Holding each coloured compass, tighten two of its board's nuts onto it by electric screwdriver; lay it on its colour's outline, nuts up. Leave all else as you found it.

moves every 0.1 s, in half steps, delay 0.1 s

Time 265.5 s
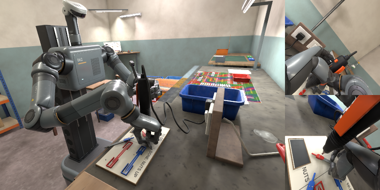C522 R500587354498600499599502511000t518534608i524554610m506545563r487539558e396568372 L499543370470502405405500530040t515481624i526425625m506425625r487460561e477574504

L500490500
L500492502r500499498
hold
hold
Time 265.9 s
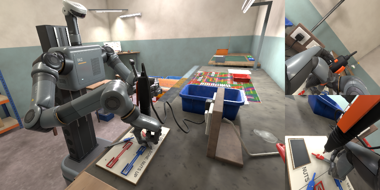C522 R500587354498600499599502511000t518534608i524554610m506545563r487539558e396568372 L499542370470502405405500530040t515481624i526425625m506425625r487459558e478573504

Lt504477495r500499499
hold
R500496500 L500496502
R500486500 L507482515
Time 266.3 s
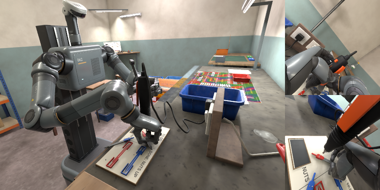C522 R500587354498600499599502511000t518534608i524554610m506545563r487539558e396568372 L499542370470502405405500530040t516481624i526425625m506425625r487458557e478573504

R498476502500498500500 L515470533500500498500
R496476502500490500500 L527470559
R494480499500480500500 L538478574500500498500e538482572
R490488497500472500500 L538484572500500498500
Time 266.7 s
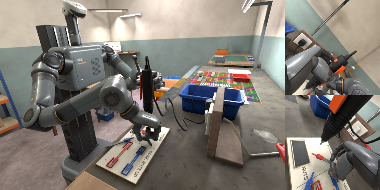C522 R499583354497600499598503519000t518534608i524554610m506545563r487539558e397565370 L505537381470503405405501530040t516482624i526425625m506425625r487458557e484570515

R488496497500464500500 L531488559500500498500
R486500497500462500500 L521492540500500498500
R486498495500462500500 L514492527500500498500
R486498495500462500500 L507494515
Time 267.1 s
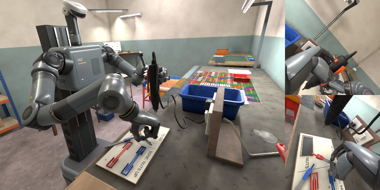C522 R496583353498600498589503545000t518534608i524554610m506545563r487539558e398562369 L510535390470504405405502530040t516482624i526425625m506425625r487458557e488568525

R488500497500462500500 L501496506
R488500497500462498500
R486500497500462500500
R486498497500462500500
